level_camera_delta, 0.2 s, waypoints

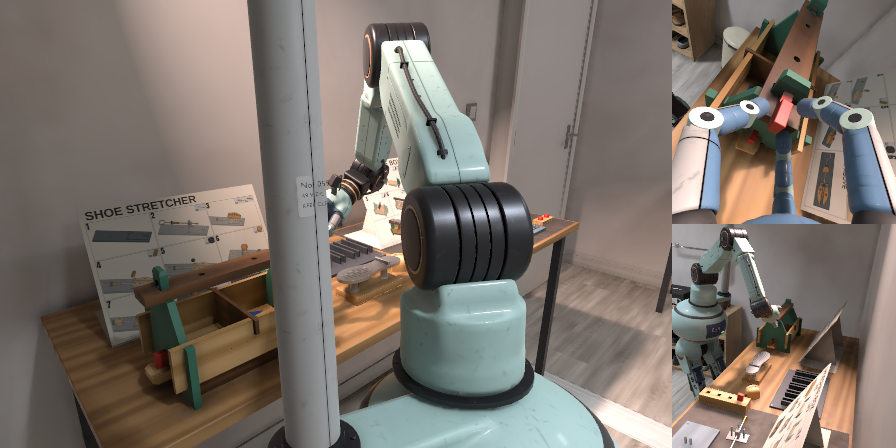R -83 304 866, -64 45 -62, -69 2 72, 33, tips 0 -25 146, 20 12 146, -23 13 147. Base. Camera 510, 0 30 95, 100 1 0

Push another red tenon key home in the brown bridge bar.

R504499504498502498501t500500500i501500500m500500500 B500500500
